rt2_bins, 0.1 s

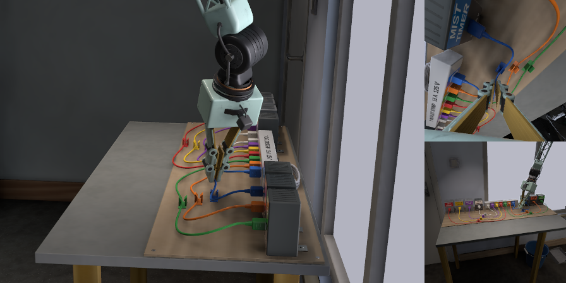R 766 247 864, -16 38 -91, -92 -38 0, 3. Base. Camera 820 -1160 1330, -4 96 -27, 100 5 3

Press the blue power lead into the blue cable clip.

0 128 128 125 128 128 129 255 128 128 128
